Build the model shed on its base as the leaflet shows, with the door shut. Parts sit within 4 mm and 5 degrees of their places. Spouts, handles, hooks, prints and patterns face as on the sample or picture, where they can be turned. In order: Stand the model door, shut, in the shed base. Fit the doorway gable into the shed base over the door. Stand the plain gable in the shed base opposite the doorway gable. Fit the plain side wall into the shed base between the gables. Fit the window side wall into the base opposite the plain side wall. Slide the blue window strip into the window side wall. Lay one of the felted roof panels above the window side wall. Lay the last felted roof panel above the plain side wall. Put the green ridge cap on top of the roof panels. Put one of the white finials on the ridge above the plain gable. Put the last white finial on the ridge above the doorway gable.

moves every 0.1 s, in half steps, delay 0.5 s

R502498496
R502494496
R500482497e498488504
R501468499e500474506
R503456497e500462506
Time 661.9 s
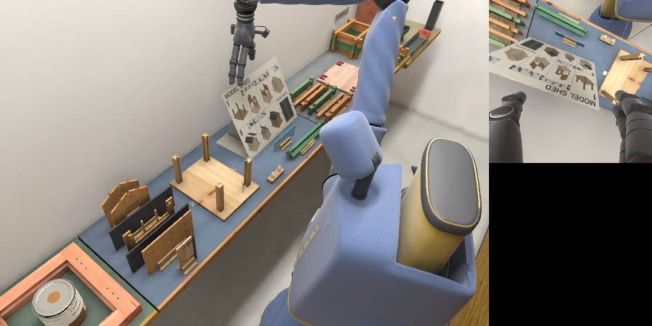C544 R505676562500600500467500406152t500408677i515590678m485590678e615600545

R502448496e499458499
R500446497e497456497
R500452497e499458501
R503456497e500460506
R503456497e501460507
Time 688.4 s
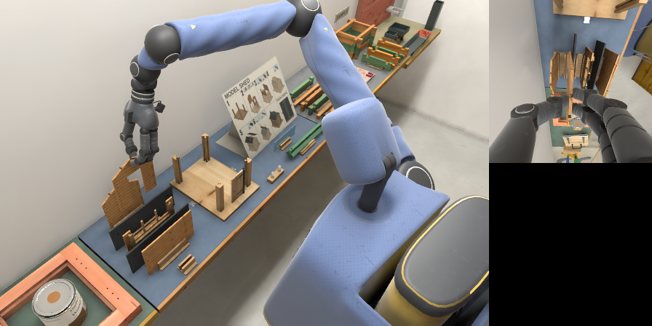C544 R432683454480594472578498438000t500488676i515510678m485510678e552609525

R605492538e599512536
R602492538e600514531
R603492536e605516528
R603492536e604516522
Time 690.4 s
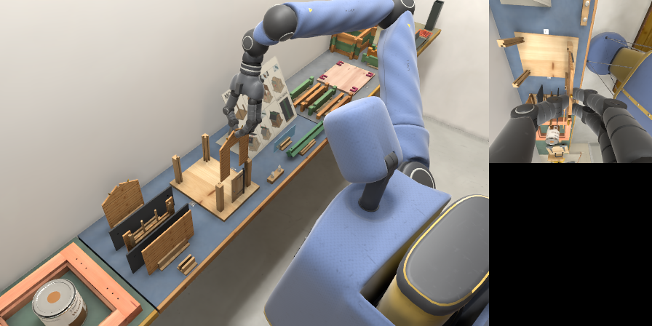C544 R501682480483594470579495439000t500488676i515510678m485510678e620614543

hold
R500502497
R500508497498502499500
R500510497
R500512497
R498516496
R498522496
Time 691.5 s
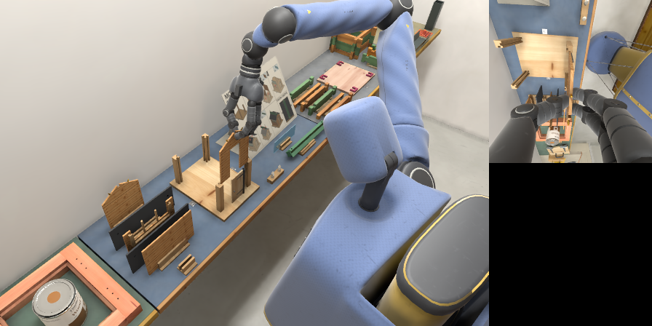C544 R500685480483594469578494438000t500488676i515510678m485510678e619616544

R500584497e496546522
R501572498
R502554497
R501538496t500519490i500483492m500485493
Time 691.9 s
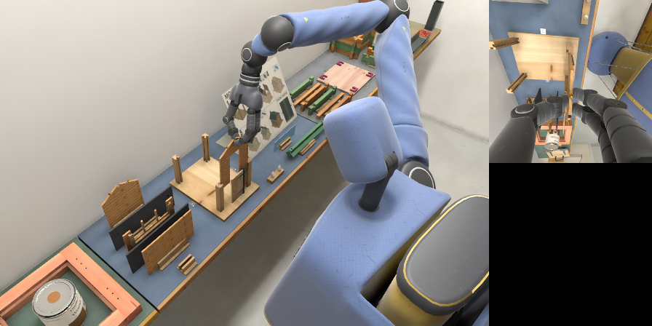C544 R500695480483594469578494438000t500488676i515510678m485510678e618621547

R500524497t500507497i500494498m500495498
R500514497t500499500i500501500m500501500
Rt500498500i500502500m500502500
Rt500497500i500503500m500503500
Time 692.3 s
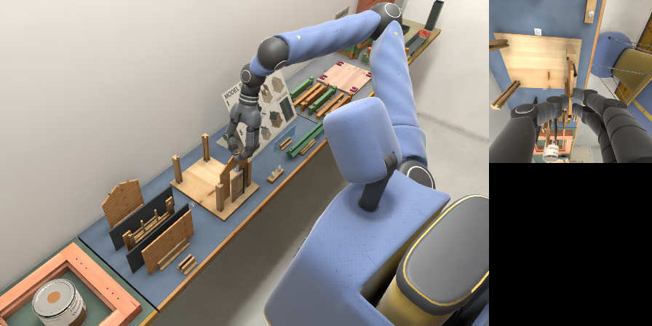C544 R500713480483594469578494438000t500488676i515510678m485510678e616629550

Rt500496500i500504500m500504500
Rt500493500i500508500m500507500
Rt500495500
Ri500504500
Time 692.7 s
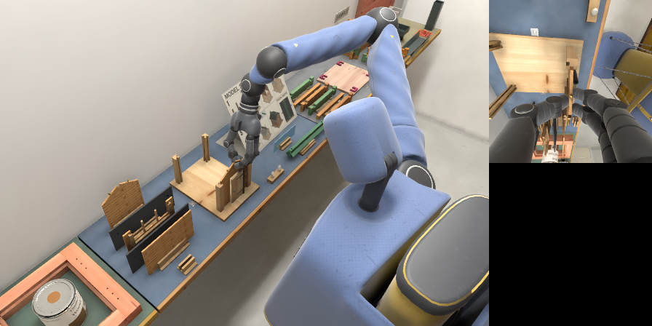C544 R500717480483594469578494438003t500486676i515511678m485512678e615631551

R500494497
R500484497
R500468497
R500446497502498501500e513476490
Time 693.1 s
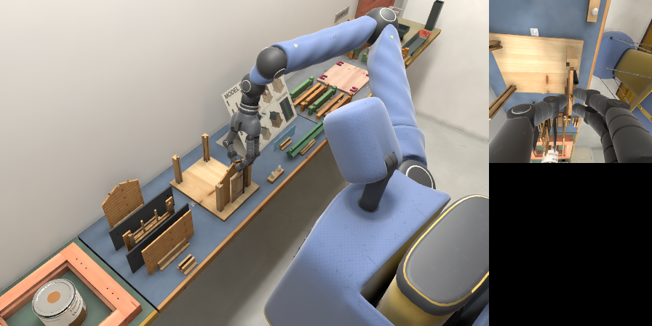C544 R500717480483594469578494438016t500480676i515518678m485518678e615631551

R490434493e504466485
R461442485e471466485
R429460478e434472487
R407482474e409480488
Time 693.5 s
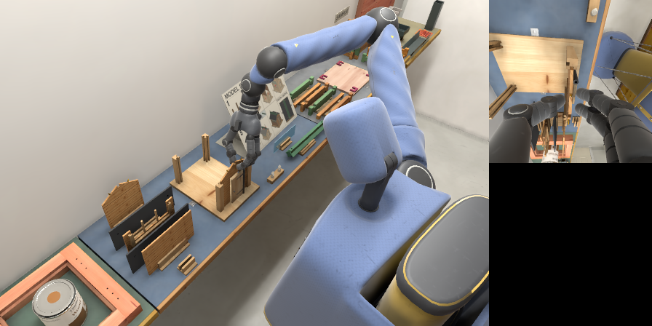C544 R500714480483594469578494438018t500479676i515519678m485519678e615630551

R398494469e399486488
R394500467e398492485
R394498467e399494480
R396498468e401496477
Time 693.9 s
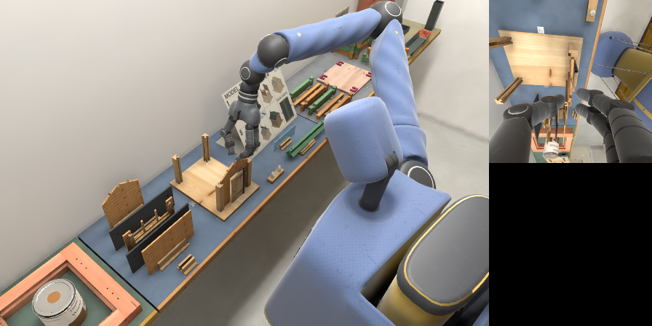C544 R495703479482594470579495439018t500479676i515519678m485519678e609622547

R396498468500502503500e405496475
R396500468
R395500470502502504500
R395498470
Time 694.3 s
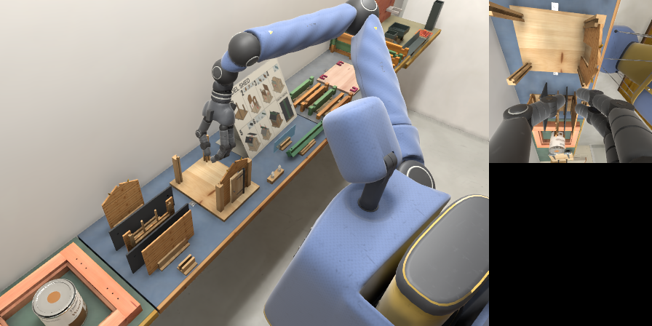C544 R474702473484594469579494439018t500479676i515519678m485519678e587619543

R395498470
R396498468e410498453
R396500468
R400498469
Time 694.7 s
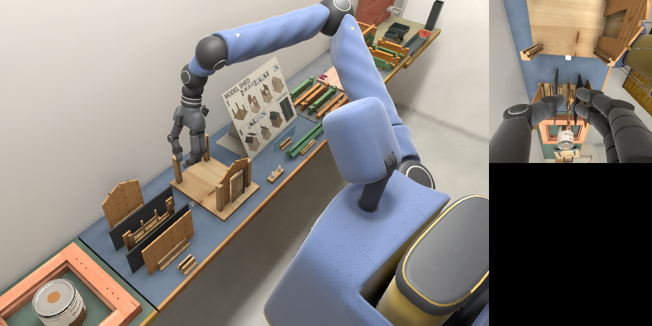C544 R452702467483594470579494439018t500479676i515519678m485519678e565618536

R407502474
R423506479
R445510483
R471514488
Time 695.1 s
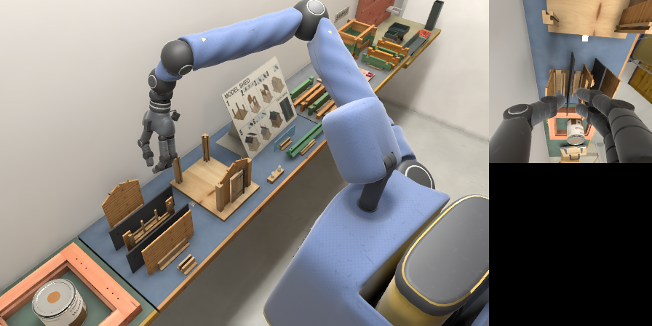C544 R428702460483594470579495439018t500479676i515519678m485519678e546617526

R489514494
hold
hold
hold
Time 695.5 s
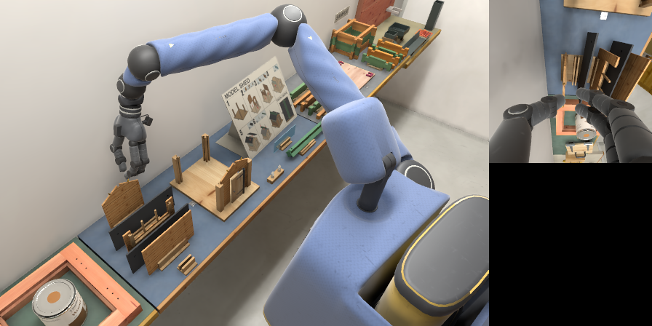C544 R412703456483594470579495438018t500479676i515519678m485519678e532618517

hold
R501508498502500501500
R501518498
R502534497
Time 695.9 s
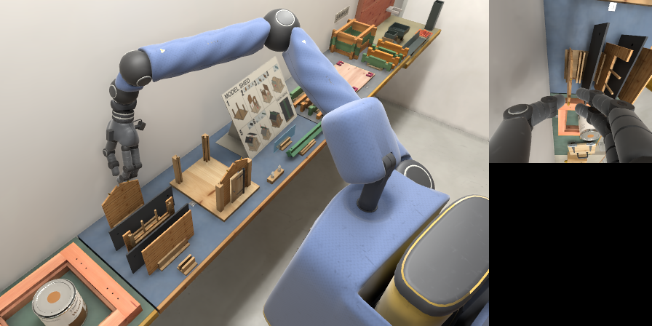C544 R410706456482594470579496438018t500479676i515519678m485519678e531620517

R500542497e491522505
R500542497
R498530496t500503500i500495500m500496500
R501520496t500504500m500495500
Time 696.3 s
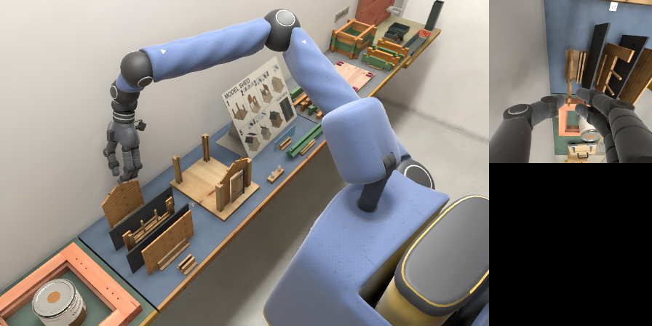C544 R410708456481594471579497438018t500479676i515519678m485519678e531621518

R501512496i500495500
R500506497t500504500i500494500m500495500
Rt500504500i500495500m500495500
Rt500504501i500494500m500495500
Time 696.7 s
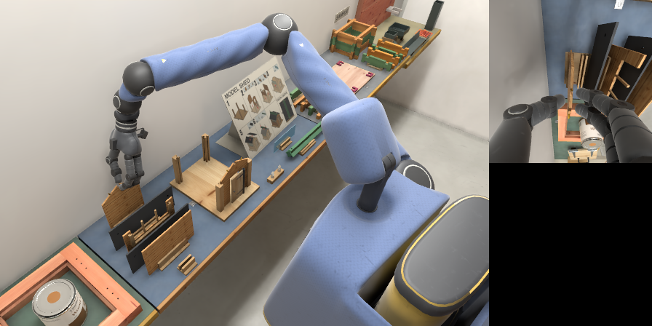C544 R410717456481594471579496438014t500481676i515517678m485518678e530624519

Rt500504501i500495500m500495500
Rt500501500i500498499m500499500
Rt500510495i500491496m500493497
R500498497t500520489i500484492m500485493
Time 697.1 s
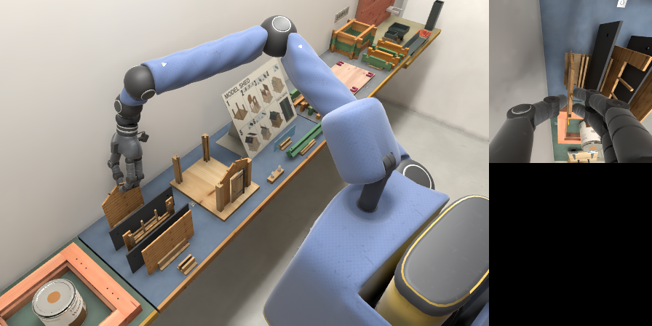C544 R410718456481594471579497438004t500485676i515511679m485512678e529626520

R500490497t500527485i500478489m500480490
R501480498
R501470498i500478489m500480490
R500464497
R501458496
R501456496
